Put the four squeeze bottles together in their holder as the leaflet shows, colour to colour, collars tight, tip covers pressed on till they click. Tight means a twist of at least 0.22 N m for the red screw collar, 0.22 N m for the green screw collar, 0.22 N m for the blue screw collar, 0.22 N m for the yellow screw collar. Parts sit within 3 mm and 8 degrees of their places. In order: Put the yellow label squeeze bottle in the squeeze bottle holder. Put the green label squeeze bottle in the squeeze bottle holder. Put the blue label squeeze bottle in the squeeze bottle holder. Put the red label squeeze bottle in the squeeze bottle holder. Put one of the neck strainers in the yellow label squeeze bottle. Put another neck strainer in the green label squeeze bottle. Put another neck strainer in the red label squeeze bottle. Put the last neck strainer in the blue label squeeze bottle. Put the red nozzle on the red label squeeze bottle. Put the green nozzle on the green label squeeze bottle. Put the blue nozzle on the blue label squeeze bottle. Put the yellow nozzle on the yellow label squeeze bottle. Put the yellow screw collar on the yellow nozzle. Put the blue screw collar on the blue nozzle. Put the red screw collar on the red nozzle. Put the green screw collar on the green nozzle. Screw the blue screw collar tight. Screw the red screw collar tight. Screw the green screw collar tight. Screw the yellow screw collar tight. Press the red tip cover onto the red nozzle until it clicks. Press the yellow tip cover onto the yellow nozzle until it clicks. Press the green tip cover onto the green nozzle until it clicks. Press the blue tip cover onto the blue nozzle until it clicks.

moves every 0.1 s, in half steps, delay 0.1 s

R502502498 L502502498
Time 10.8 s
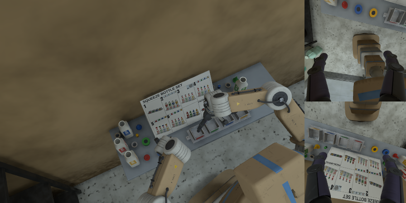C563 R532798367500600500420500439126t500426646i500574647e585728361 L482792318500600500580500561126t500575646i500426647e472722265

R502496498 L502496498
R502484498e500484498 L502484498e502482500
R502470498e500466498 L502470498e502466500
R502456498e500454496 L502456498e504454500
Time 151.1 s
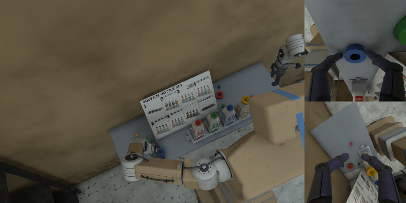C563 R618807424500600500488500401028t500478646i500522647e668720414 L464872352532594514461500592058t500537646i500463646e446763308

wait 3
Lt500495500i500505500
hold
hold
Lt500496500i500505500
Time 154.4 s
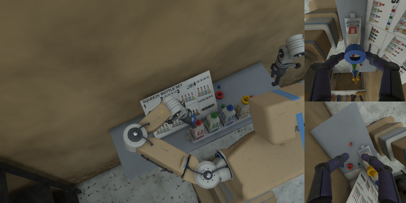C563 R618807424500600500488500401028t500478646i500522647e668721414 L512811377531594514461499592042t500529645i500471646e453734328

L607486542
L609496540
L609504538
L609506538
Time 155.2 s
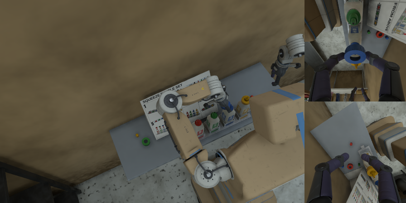C563 R619807424500600500488500401028t500478646i500522647e668720414 L556810394531594513461500592042t500529645i500471646e486730360

L537522513
L514516505
L504508500
hold
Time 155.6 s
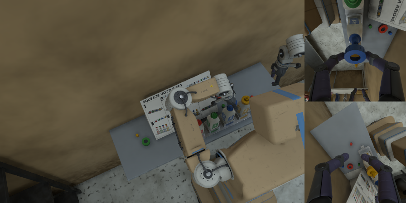C563 R619807424500600500488500401028t500478646i500522647e668720414 L563813397531594513461500592042t500529645i500471646e495733364

hold
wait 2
L496502496
hold
hold
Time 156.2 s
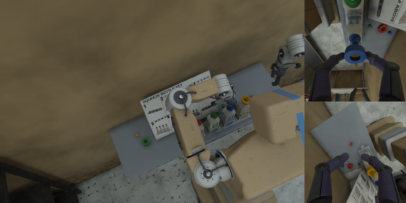C563 R619807424500600500488500401028t500478646i500522647e668720414 L563813397531594514461500592042t500529645i500471646e495733364

hold
L498510498
L498520498
L500540498
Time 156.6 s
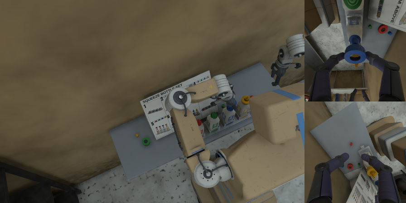C563 R619807424500600500488500401028t500478646i500522647e668720414 L563815397531594514461500592042t500529645i500471646e495733364

L500554498
L500556498
L498546498
L498532496
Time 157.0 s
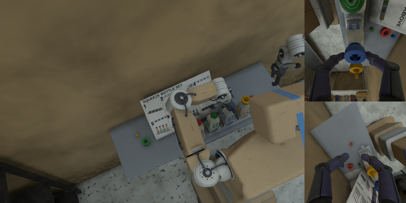C563 R619807424500600500488500401028t500478646i500522647e668720414 L563826397531594514461500592042t500529645i500471646e496741365

L500520496t500482495i500526491
L500510498t500494499i500509498
Lt500501500i500499500
Lt500503500i500497500
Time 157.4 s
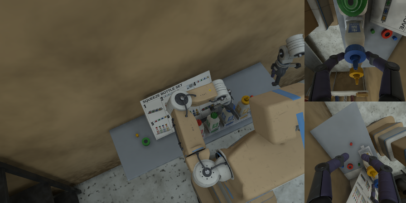C563 R619807424500600500488500401028t500478646i500522647e668720414 L563828397531594514461500592043t500530646i500470646e496743366

Lt500505500i500496500
hold
Li500497500
hold
